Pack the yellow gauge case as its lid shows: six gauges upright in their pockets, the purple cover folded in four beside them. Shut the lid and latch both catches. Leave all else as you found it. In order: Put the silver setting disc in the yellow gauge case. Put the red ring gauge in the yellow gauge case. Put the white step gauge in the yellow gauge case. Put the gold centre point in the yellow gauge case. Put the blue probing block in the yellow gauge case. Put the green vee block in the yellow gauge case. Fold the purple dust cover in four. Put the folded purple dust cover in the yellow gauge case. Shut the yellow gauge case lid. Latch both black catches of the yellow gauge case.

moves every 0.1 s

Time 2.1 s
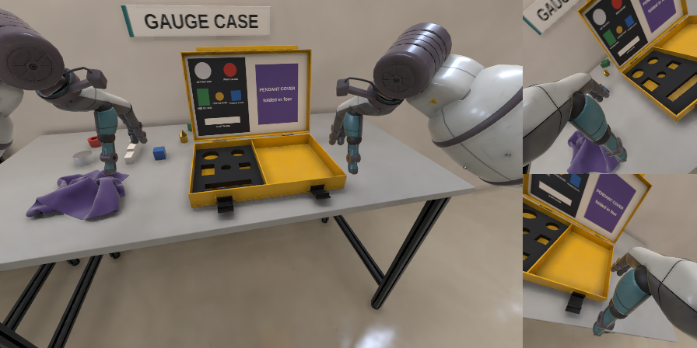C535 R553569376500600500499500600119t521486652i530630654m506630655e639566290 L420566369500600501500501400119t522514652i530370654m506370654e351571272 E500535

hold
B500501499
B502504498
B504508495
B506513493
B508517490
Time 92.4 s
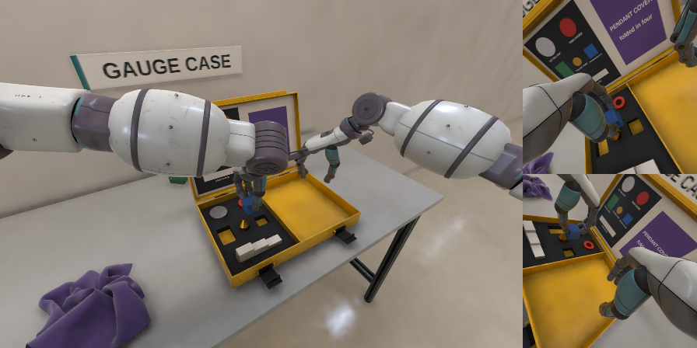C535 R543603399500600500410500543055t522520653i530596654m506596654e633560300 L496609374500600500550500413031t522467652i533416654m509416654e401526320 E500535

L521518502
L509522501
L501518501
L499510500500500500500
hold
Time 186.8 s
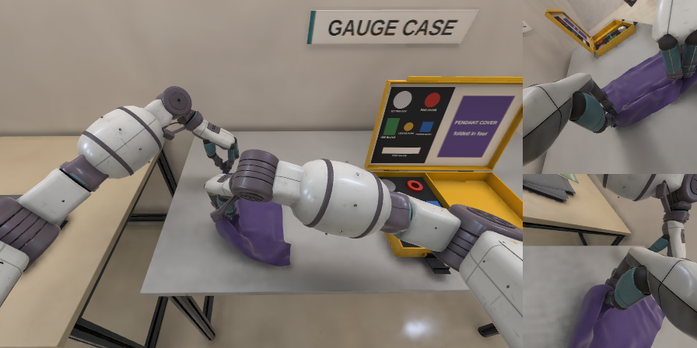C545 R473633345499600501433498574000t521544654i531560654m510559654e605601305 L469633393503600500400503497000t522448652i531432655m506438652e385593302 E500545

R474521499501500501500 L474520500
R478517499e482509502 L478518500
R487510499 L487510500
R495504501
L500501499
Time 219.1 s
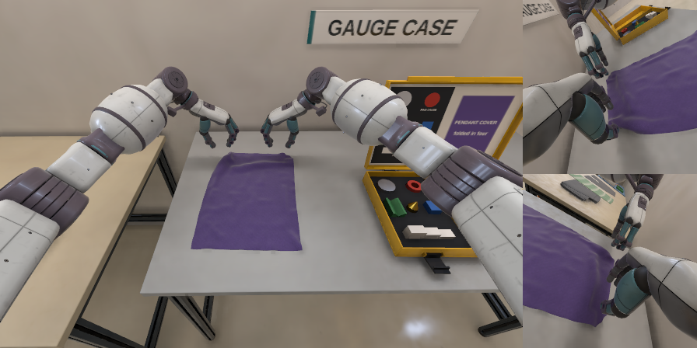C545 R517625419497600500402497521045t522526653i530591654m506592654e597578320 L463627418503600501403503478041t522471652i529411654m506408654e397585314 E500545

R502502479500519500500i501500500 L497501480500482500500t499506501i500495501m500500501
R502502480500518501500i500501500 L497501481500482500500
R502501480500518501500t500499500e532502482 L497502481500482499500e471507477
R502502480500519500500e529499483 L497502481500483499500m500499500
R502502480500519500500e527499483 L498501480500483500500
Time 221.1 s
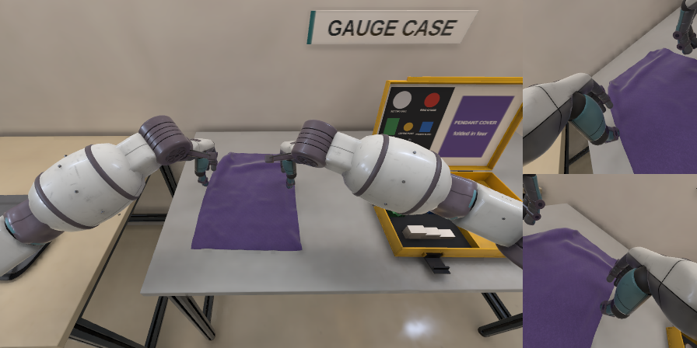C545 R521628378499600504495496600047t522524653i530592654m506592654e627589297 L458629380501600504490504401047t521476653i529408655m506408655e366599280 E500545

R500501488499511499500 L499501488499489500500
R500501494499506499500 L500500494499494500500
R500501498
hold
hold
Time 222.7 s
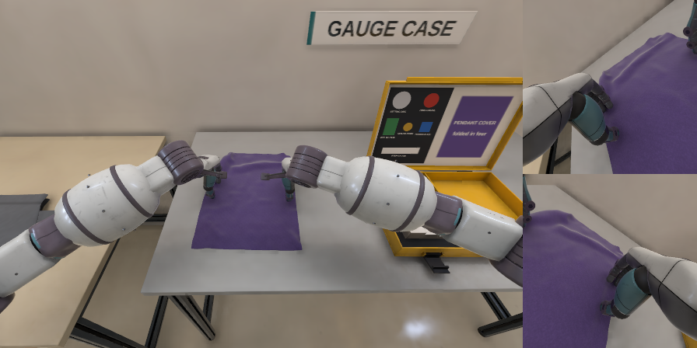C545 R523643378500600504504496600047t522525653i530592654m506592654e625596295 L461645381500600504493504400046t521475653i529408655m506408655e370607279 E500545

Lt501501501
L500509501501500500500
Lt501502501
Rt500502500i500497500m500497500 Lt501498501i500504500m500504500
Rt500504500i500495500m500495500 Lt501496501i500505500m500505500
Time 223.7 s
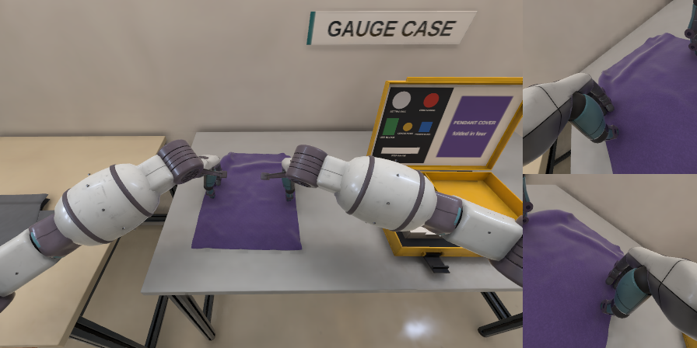C545 R523643378500600503504497600036t521527653i530584654m506582654e625596295 L461644381500600503493503400034t520472654i529418655m506418655e370606279 E500545

Rt500505500i500496500m500495500 Lt501493500i500505500m500505500
Ri500495500m500495500 Lt501492500i500505500m500505500
Rt500505500i500495500m500495500 Lt501491499i500505500m500505500
Rt500506500i500495500m500495500 Lt501490499i500505500m500505500
Rt500506500i500495500m500495500 Lt501489499i500506500m500506500
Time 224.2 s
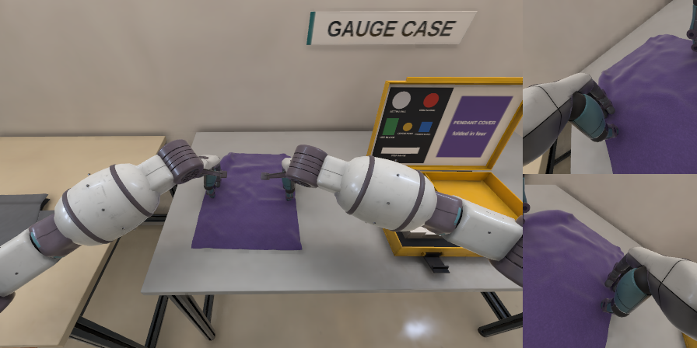C545 R523643378500600503504497600026t521529654i530577655m506575654e625596295 L461644381500600503493503400024t520470654i529426655m506426655e370606279 E500545

Rt500507500i500495500m500495500 Li500506500m500506500
Rt500508500i500495500m500495500 Lt501489499i500506500m500506500
Rt500508500i500495500m500495500 Lt501489499i500506500m500506500
Rt500509499i500494500m500495500 Lt501489499i500506500m500506500
Rt500509499i500494500m500495500 Lt501489499i500507499m500506499
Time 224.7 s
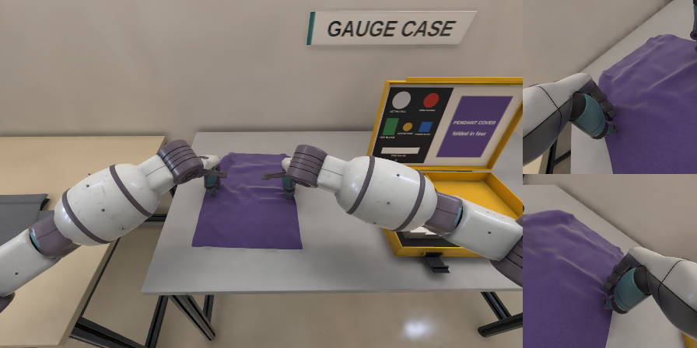C545 R523643378500600504504496600012t521536654i530569655m506567655e625595295 L461644381500600503493503400009t520465654i529435655m506435655e370606279 E500545

Rt500509499i500494500m500495500 Lt501489499m500505500
Ri500494500m500495500 Lt501488499m500503500
Rt501507500i500494499m500496500 Lt501488499
Rt501507500 Lt501488499
Rt501508500 Lt501488498
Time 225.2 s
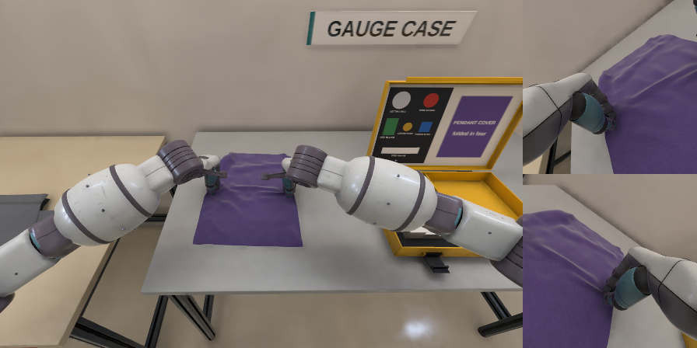C545 R523643378500600504504496600000t521542654i530562655m506561655e625596295 L461644381500600504493504400000t520457655i529439654m506439655e370606279 E500545

Rt501509499 Lt501488498
Rt501510499 Lt502487497i500503499m500503499
Rt501507499i500499500 Lt504475491i500512495m501507496
Rt502519494i499489496m501495498 Lt506463484i499521490m501511494
Rt504532487i498479491m501491495 Lt506460481i498523488m501511493
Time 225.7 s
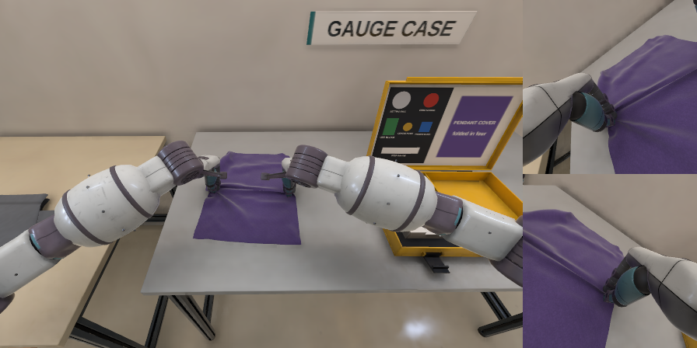C545 R523643378500600504504496600000t520546655i530562655m506558654e625595295 L461644381500600504493504400000t520449653i530439654m506444652e370607279 E500545

Rt506542480i498473487m501488493
hold
Rm500492495 Lm502507496
hold
Rt506538482m499491495
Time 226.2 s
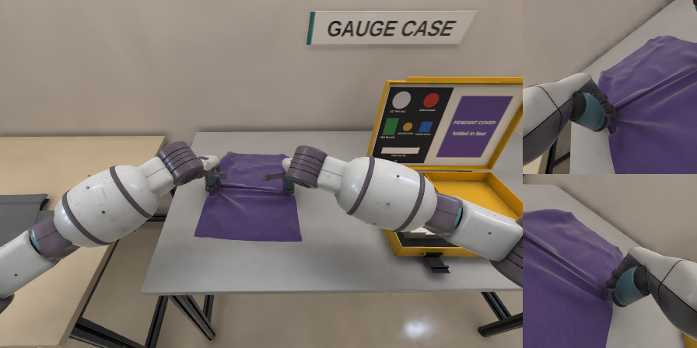C545 R523643378500600504504496600000t521549653i530558654m510558653e625596295 L461644381500600505493505400000t519448653i531439654m505444652e370607279 E500545

R500502502m497491495 L499504502
R500495502 L499495502
R500487502 L499486502
R500480500 L500477501
R500478499 L500475499e497489507
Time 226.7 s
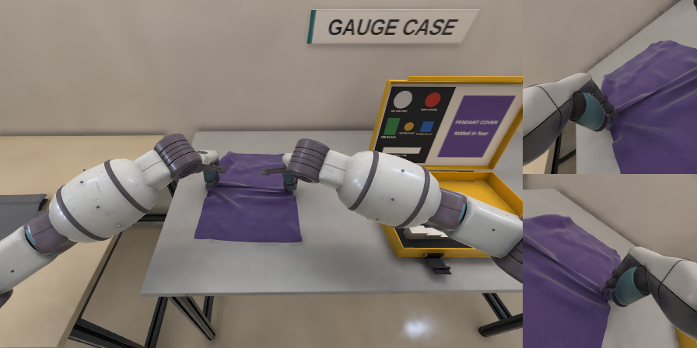C545 R523637377500600504504496600000t519551653i530559654m505557652e625594295 L461638380500600505493505400000t520447653i531439654m505444652e370605279 E500545

R500479499e502490505 L500476499
R500486500e501491504 L500483500
Rt503500501i500503501m501507503 L500493500t502501500i499498500m501493502
Ri500505501m501508502 Li499497500m501492502
Rt502500500 Lm501493502
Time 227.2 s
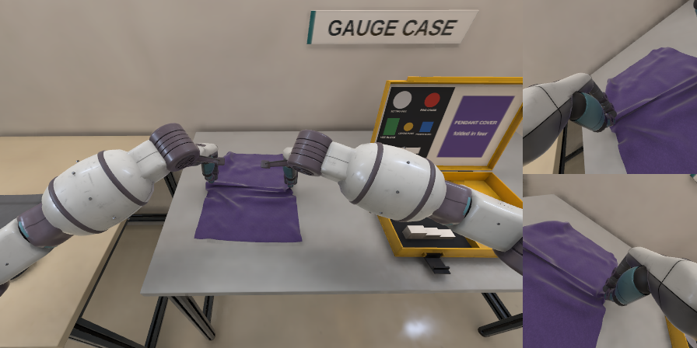C545 R523633377500600504504496600000t520550654i530563655m506562654e626591296 L461633380500600505493505400000t520449653i530436655m505438654e369602281 E500545

R500500500 L500500500t503482494i499511496m501502499
Rt503510497i499495498m500498499 Lt504474490i499516493m501507496
Rt503515495i499491496m500496498 Lt503483494i499511496m500504498
Rt502509497i500494498m500497499 Lt502496499i500503499m500500499
Rt502501499i500499499m500500501 Lt502500500i501500500m500499501
Rt502500500m500500501 Lt502501500i501500500m500499501
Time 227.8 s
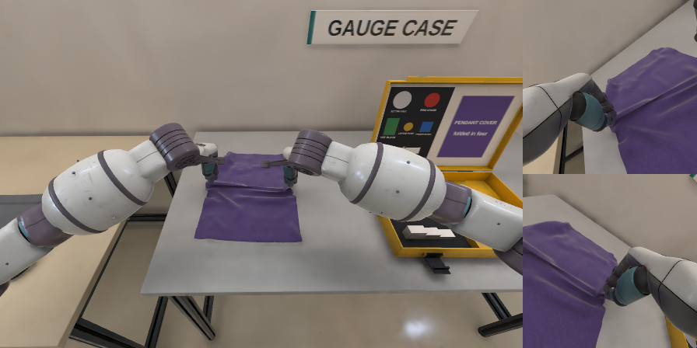C545 R523632378500600504504496600000t519552653i530564655m506563654e626591296 L461632380500600505493505400000t519448653i530435655m506437654e369602281 E500545

hold
Rt502502499m500500499 Lt501500499
Lt501499499m500500499
Lt501498499i500501499m500501499
Ri500499500 Lm500500499
R499501501t501493501i501508501m500508501 L500502501t501506501i500492501m500492501
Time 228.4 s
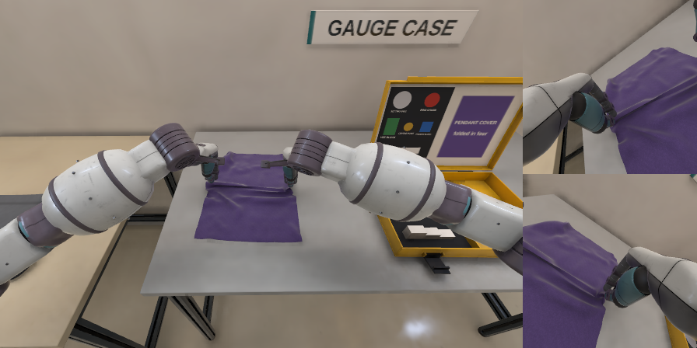C545 R523632378500600504504496600000t520551652i530565654m506564654e626591296 L461632380500600505493505400000t520449652i531435654m506436654e369602281 E500545

R498502501t501480502i500515501m500518502 L501503502t501520501i501483502m500482502
R497503502t501474501i501527501m500522501 L501503503500501500500t501528501i500474501m500478501
R497503502500501500500t500478500i500521500m500516499 L501502503t500523500i500480499m501485499
R497503502t500488499i500514499m500514499 L501502503i499487498m500486499
R498503501 L501503502t500504500
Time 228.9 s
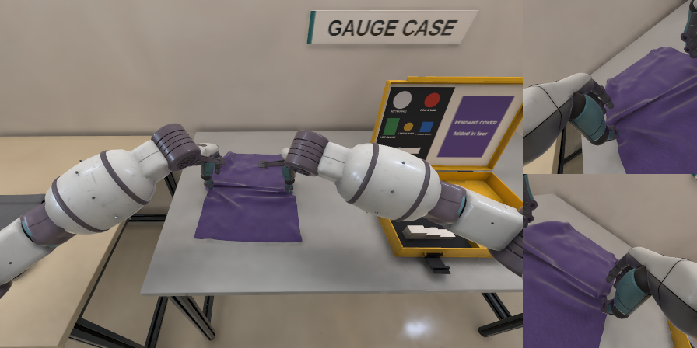C545 R522634378501600504505496600046t521524653i531592655m506588654e624592297 L461634382500600505492505400046t521477653i531409655m506412654e369602282 E500545

R498503501t501499500 L501503502i499498500
R497502501 L501503502t501499500
R497502501 L501503503
R497503501 L501503503500501500500
R498503501500501500500 L501502503
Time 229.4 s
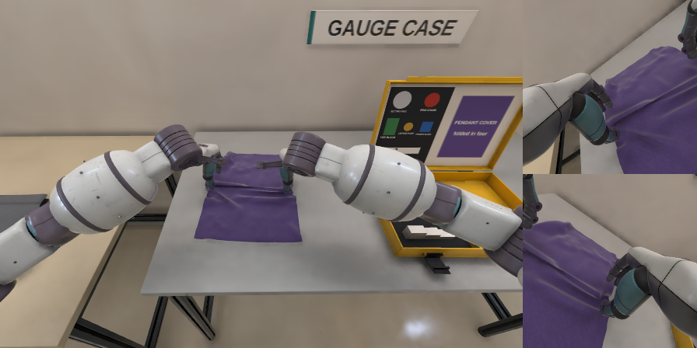C545 R521635379500600504505496600051t521522653i530594654m505594654e623593298 L462635383500600505492505400050t521477653i530406655m506406654e370603282 E500545

R497503502 L501502502
R498502502 L502502502
R498504501 L502504502
R499507501 L501508502
R500511500 L500513501
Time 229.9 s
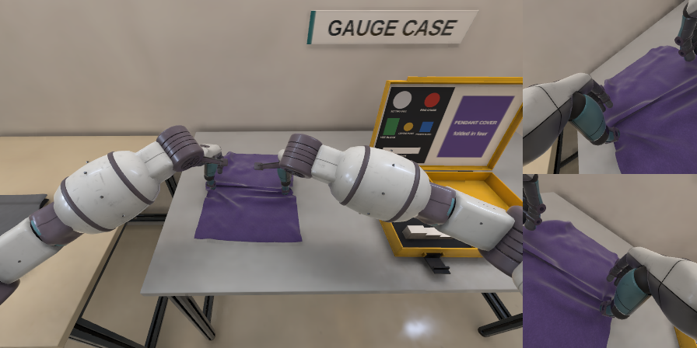C545 R520637380501600504506496600051t521522653i530594654m505594654e622594298 L462637384500600505491505401050t521477653i530407655m506406654e371604282 E500545

R500513500 L500516500
R500513499 L500516500
R500512500 L500514499
R500510500 L499512500
R500508500e501501499 L499510500
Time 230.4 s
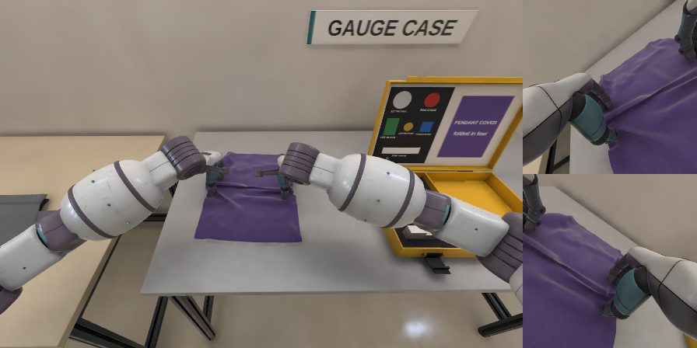C545 R520643380500600504506496600051t521522653i530594654m505594654e621597297 L462644384500600505491505401050t521477653i530407655m506406654e372606280 E500545

R500507500e501500500 L500508500
L500508500
hold
hold
Rt501502500i499498500m500498500 Lt500499500i500502500m500502500
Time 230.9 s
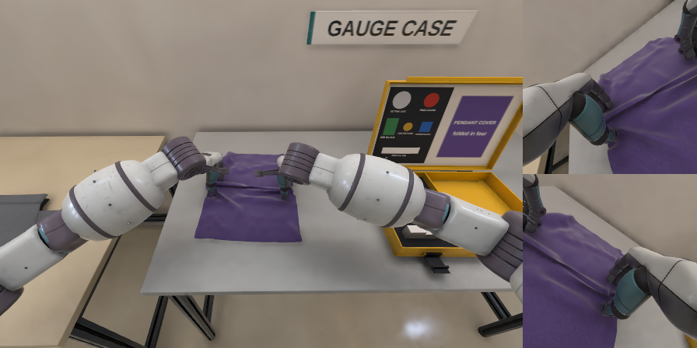C545 R519643380500600504506496600050t521523653i530594654m505594654e621596298 L462644385500600504491504400049t521476653i530407655m506406654e372607281 E500545

Rt501505500i499495500m500495500 Lt500496500i500505500m500505500
Li500505500
Ri500495500m500495500 Li500505500m500505500
Ri500495500m500495500 Lt501496500i500505500m500505500
Rt500504500i500495500m500495500 Li500505500m500505500
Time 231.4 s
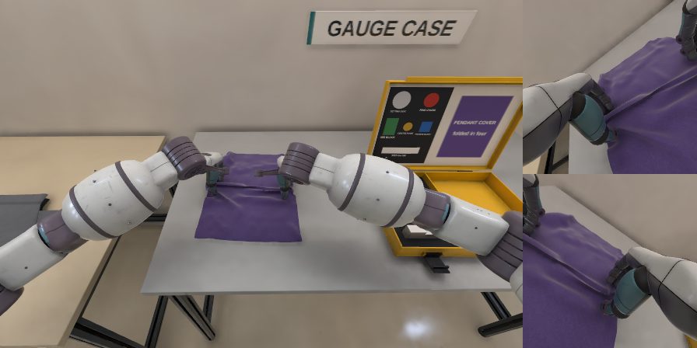C545 R519643380500600503506497600041t521525653i530587654m506587654e621596298 L463644384500600504491504400041t521475653i530413655m506413654e372607281 E500545

Ri500495500m500495500 Li500505500m500505500
Rt501505500i500495500m500495500 Lt501495500i500505500m500505500
Ri500495500m500495500 Li500505500m500505500
Rt501505500i500495500m500495500 Lt501495500i500505500m500505500
Rt501505500i500495500m500495500 Lt501495500i500505500m500505500
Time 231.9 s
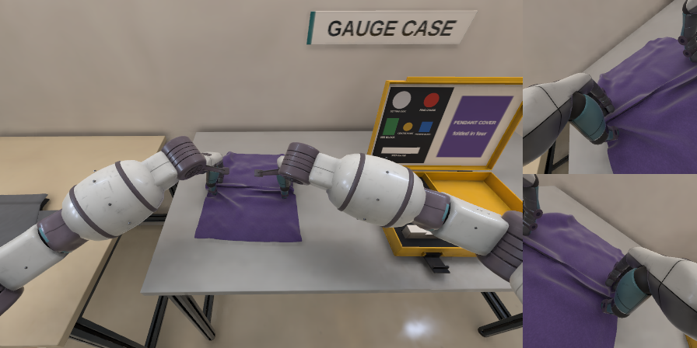C545 R519643380500600503506497600030t521528653i529579655m506579654e621596298 L463644384500600504491504400032t521474653i530421655m506421654e372607281 E500545

Rt501505500i500495500m500495500 Lt501494500i500506500m500505500
Rt501505500i500495500m500495500 Li500506500m500505500
Rt500506500i500495500m500495500 Lt501493500i500506500m500505500
Rt500506500i500495500m500495500 Lt501493500i500506500m500505500
Rt500506500i500495500m500495500 Lt500493500i500506500m500505500
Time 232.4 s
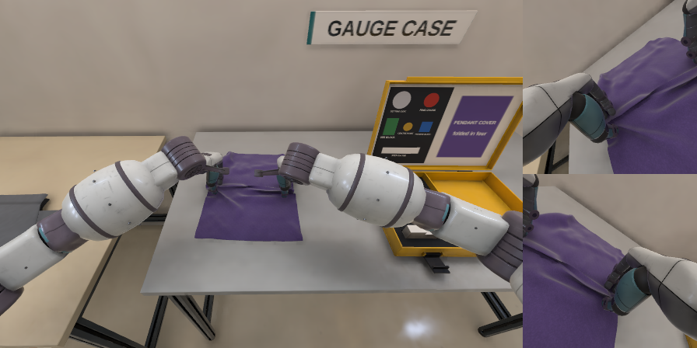C545 R519643380500600504506496600017t521534653i529571655m506571655e621596298 L463644384500600504491504400020t521470653i530430655m506429655e372607281 E500545

Rt501506500i500495500m500495500 Lt500493500i500506500m500505500
Rt501506500i500494500m500495500 Lt500492500i500507500m500505500
Rt501506500i500494500m500495500 Lt501492500i500506499m500505500
Rt501506500i500494499m500495500 Lt501491500m500506500
Rt500506500m500495500 Lt501491499
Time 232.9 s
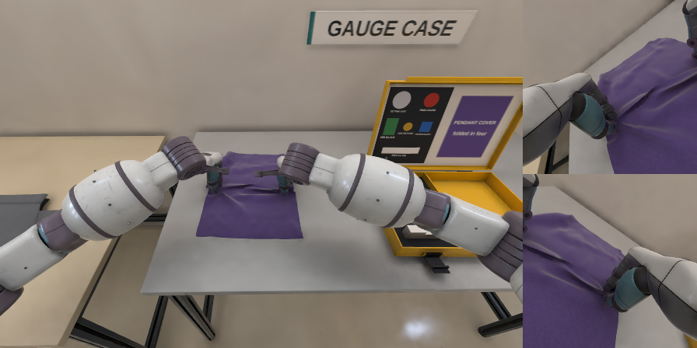C545 R519643380500600504506496600002t521541653i529563655m506563655e621596298 L463644384500600504491504401005t521463654i530439654m506436655e372607281 E500545

Rt500506500 Lt501490499
Rt501509498i500495498m501497498 Lt501491499
Rt503523492i499484494m501492496 Lt500492500
Rt505535485i499476489m501488493 Lt500492500
Rt505538483i499473487m501487493 Lt501491499
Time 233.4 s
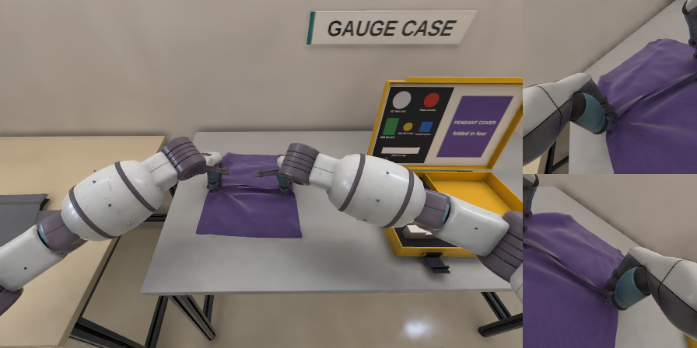C545 R519643380500600504506496600000t521543654i529562655m505559654e621596298 L463644384500600504491504401000t521455655i530439654m506439655e372607281 E500545

R501507501t505539483 Lt501489499
Lt502487496i500506498m501503498
Rm503492495 Lt503474490i499515494m501508496
Lt505462482i498523489m501512493
Lt506460481i498525488m501511494
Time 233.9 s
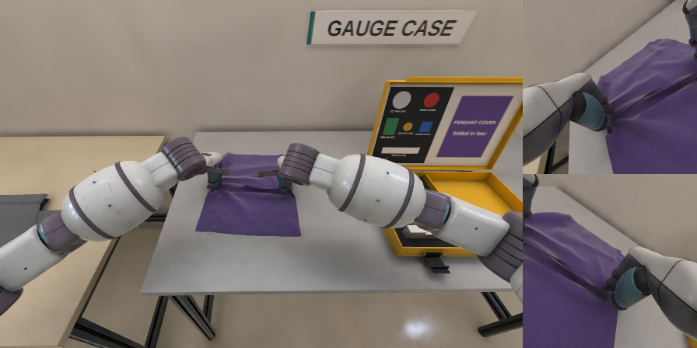C545 R519643380500600504506496600000t522544654i530562655m509558653e621596298 L463644384500600505491505401000t520449653i530439654m506443653e372607281 E500545

hold
Lt507463482
hold
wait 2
R500499501 L499499501
R500491501 L499491501
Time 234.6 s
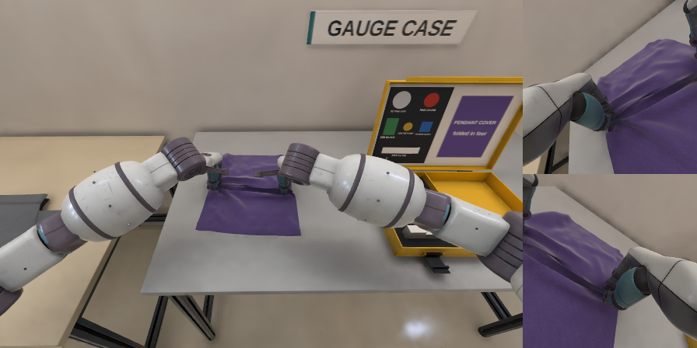C545 R520642380500600504506496600000t522544654i530562655m510559653e621596297 L462644384500600505491505401000t520449653i530439654m507443653e372607281 E500545

R500484502 L500482501e497491505
R500479500 L500477500
R500479499 L500476499
R500480499 L500478499
R500482501e501490505 L500479500
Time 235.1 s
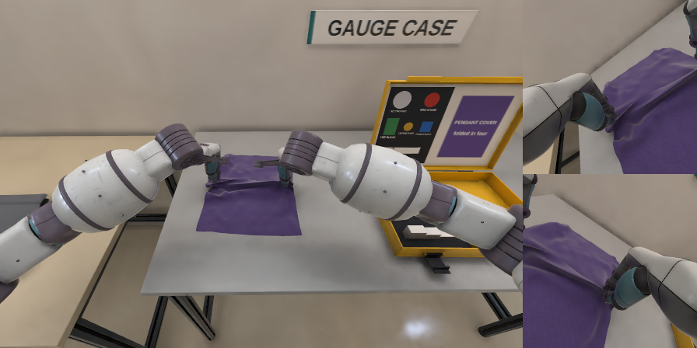C545 R520633380500600504506496600000t522544654i530562655m510559653e622593299 L462634384500600505491505401000t520449653i530440654m507443653e371603283 E500545

R500484501e501490505 L500482501t501500500i500497501m499493502
R500490500 L501490500
Li500497500
hold
Lm500499500
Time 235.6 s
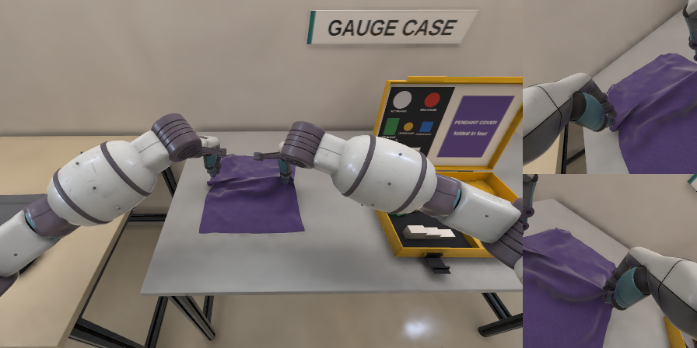C545 R520628380501600504506496600000t522544654i530562655m510559653e622590300 L462629384500600505491505401000t520450654i530436655m506436655e371601284 E500545

Lt502491497i499505498m500502499
hold
Lt502494498i499504498m500501499
Lt502498500i500502500m500499500
Lt501499500i500501500m501500500
hold
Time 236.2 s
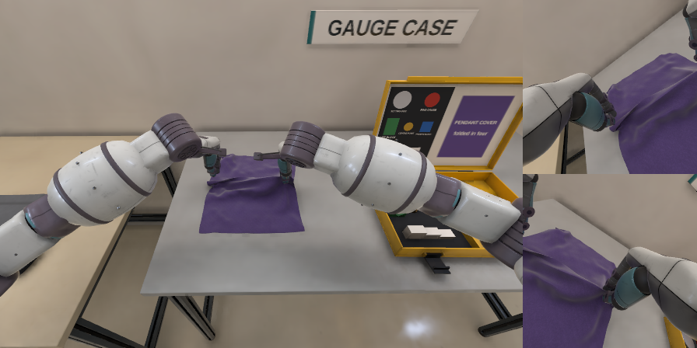C545 R520629380501600504506496600000t522544654i530562655m510559653e622590300 L462629384500600505491505401000t520449653i530435655m506436654e371601284 E500545

Lt501499499i500501499m500501500
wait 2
Lt502496499i500502499
Li500503499
Lt501498500i500501500m500499500
L501502500500498500500t501508500i500492501m500490500
L502504501500497500500t501520501i500482501m500483501
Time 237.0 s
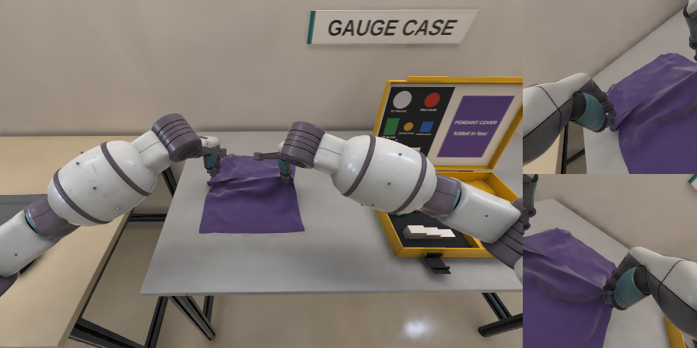C545 R520629380501600504506496600000t522544654i530562655m510559653e622590300 L462629384500600505492505400000t520450653i530434655m506434654e371601285 E500545

L503505501500496500500t501523500i500479500m500480500
L502504501500496500500i500484499m500484500
L502504501500496500500
L502504501500496500500t500502500
L503505501500496500500
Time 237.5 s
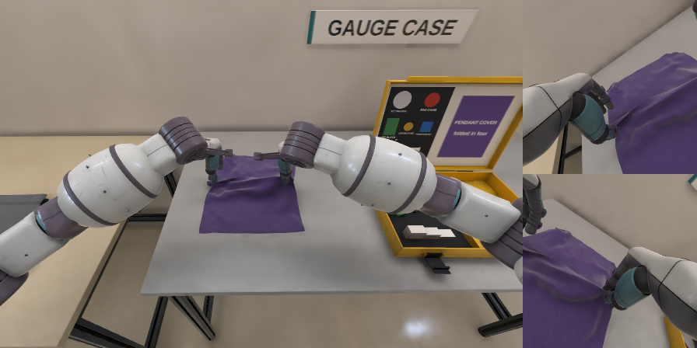C545 R520629380501600504506496600000t522544654i530562655m510559653e622590300 L464631385500600505499505400040t521472653i530412654m506412655e374603285 E500545

L503504501500496500500
L503504501500496500500
L502504501500496500500
L502505501500496501500
L502507501500497501500
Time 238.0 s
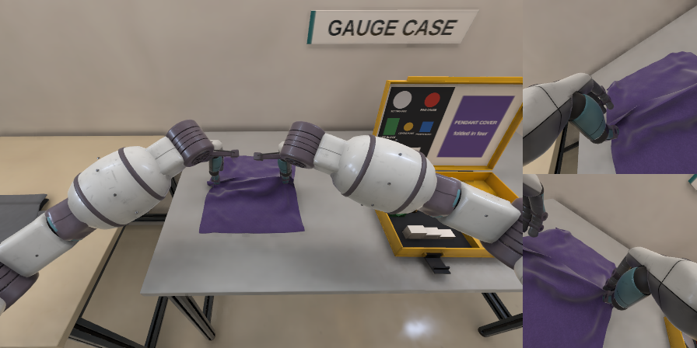C545 R520629380501600504506496600000t522544654i530562655m510559653e622590300 L465633385500600505506505400040t521472653i530412654m506412655e377605286 E500545

L502511501
L500515501
L499517500e499503496
L500517500
L500515500
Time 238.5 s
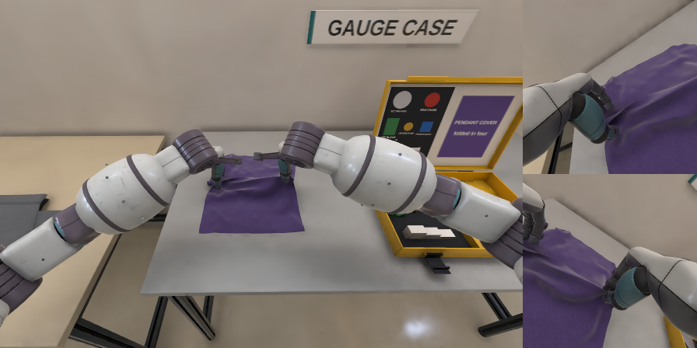C545 R520629380501600504506496600000t522544654i530562655m510559653e622590300 L465640386499600504507504400040t521472653i530412654m506412655e377607285 E500545

L501513500
L500510500
L499507500
L499504500
hold
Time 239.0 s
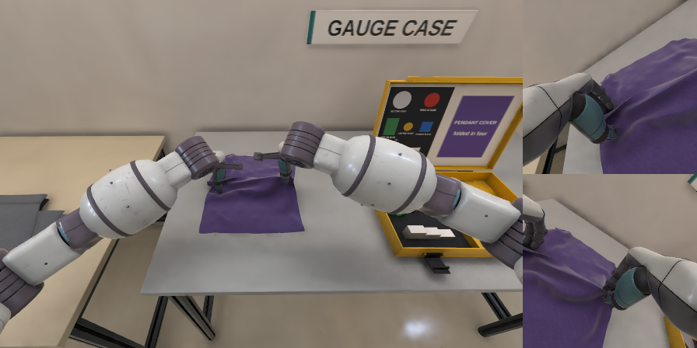C545 R520629380501600504506496600000t522544654i530562655m510559653e622591300 L465644386499600504507504400040t521472653i530412654m506412655e378609284 E500545

hold
Lt500498500m500502500
L499503501t500495500i500504500m500505500
Lm500505500
L499503502t500495500i500504500m500505500
R500500501 L500503502t500495500i500504500m500505500
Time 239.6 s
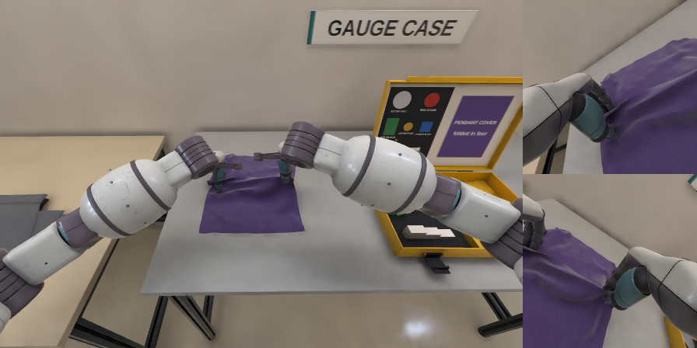C545 R520629380501600504506496600000t522544654i530562655m510559653e622591300 L465644386499600504507504400032t521469653i530416654m506417655e378609285 E500545

L500503503i500504500m500505500
Lt500495500i500504500m500505500
L499503502t501495500i500504500m500505500
Lt501495500i500504500m500506500
L499503502t500494500i500504500m500506500
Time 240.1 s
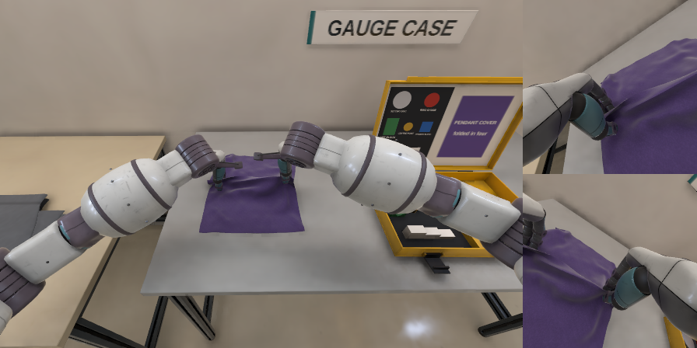C545 R520629380501600504506496600000t522544654i530562655m510559653e622591300 L465644387499600504507504400021t521465654i530422654m506425655e378609285 E500545

Lt500494500i500504500m500506500
L499503502t500494499i500504500m500506499
L499503502t500493499i500504500m500506499
L499503502t500494500i500505500m500505500
L500503502t500495500i500505500m500504500
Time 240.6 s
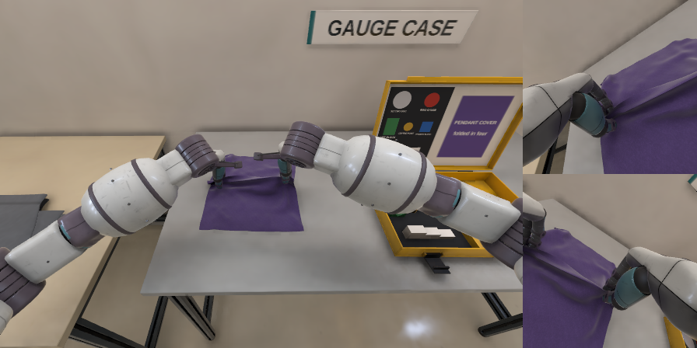C545 R520629380501600504506496600000t522544654i530562655m510559653e622591300 L465644387499600504507504400006t521457653i530428655m506434654e378609285 E500545

L500503502t500495500i500505500m500505500
Lt500493499i500505500
Lt501493500i500505500m500503500
Lt501493500i500506500
L499502501t501492499i500506499
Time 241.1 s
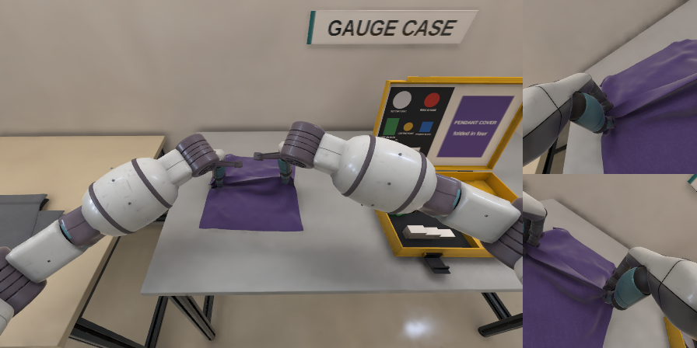C545 R520629380501600504506496600000t522544654i530562655m510559653e622591300 L465644388499600504507504400000t521454655i530434656m506437655e379609285 E500545

L499494501t501488496i499508497m500505498
L499483500t503473490i498516493m501509495
L500473500t505461483i498525489m501513493e497489507
L500471499t506459480i499527487m502514492e497488508
L500472500e498489508
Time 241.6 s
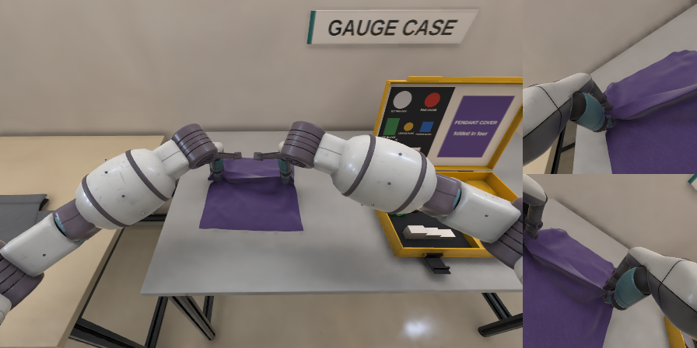C545 R520629380501600504506496600000t522544654i530562655m510559653e622590300 L465635388499600505507505400000t520452654i529435656m503440654e378606287 E500545

L500477500m504511494e500492507
L500485501e500494505
L500494500t506460481m502512493
hold
L500500500
